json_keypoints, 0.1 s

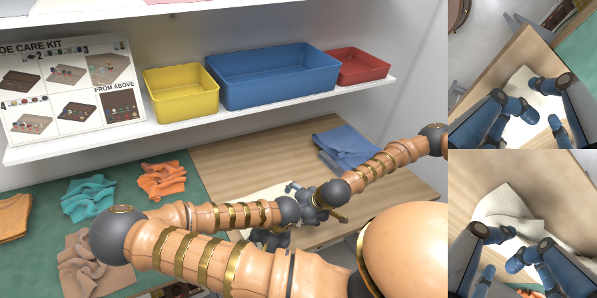R 560 8 52, 46 -1 -89, 1 100 0, 35, tips 0 -27 179, -21 0 142, 0 27 179, -90 0 179. L 496 186 47, 31 0 -95, 0 100 0, 35, tips 0 27 179, -21 0 142, 0 -27 179, -85 0 179. Base. Camera 19 506 920, 72 -27 -64, -35 -94 1
{"right": {"points": [504.4, 9.0, 157.9, 560.0, -19.2, 51.8, 560.4, 35.7, 51.6], "thumb": [0.0, -27.4, 178.8], "index": [-20.8, 0.1, 141.6], "middle": [-0.4, 27.2, 178.6], "ring": [-89.5, 0.2, 179.0]}, "left": {"points": [459.2, 186.5, 161.1, 495.8, 213.5, 46.7, 495.7, 158.7, 46.9], "thumb": [0.0, 27.2, 178.8], "index": [-20.8, 0.0, 141.9], "middle": [0.1, -27.2, 178.6], "ring": [-84.6, 0.1, 178.9]}, "base": [0.0, 0.0, 0.000]}

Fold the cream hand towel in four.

{"right": {"points": [504.3, 11.6, 138.1, 560.1, -16.6, 32.0, 560.4, 38.6, 31.9], "thumb": [0.0, -27.5, 179.6], "index": [-20.3, 0.0, 142.3], "middle": [-0.4, 27.3, 178.6], "ring": [-89.7, 0.2, 179.2]}, "left": {"points": [457.9, 186.6, 143.2, 495.0, 213.7, 28.9, 494.9, 158.7, 29.1], "thumb": [0.0, 26.9, 178.7], "index": [-20.3, 0.0, 142.6], "middle": [0.1, -27.3, 178.4], "ring": [-85.2, 0.1, 178.9]}, "base": [-0.1, 0.0, 0.000]}
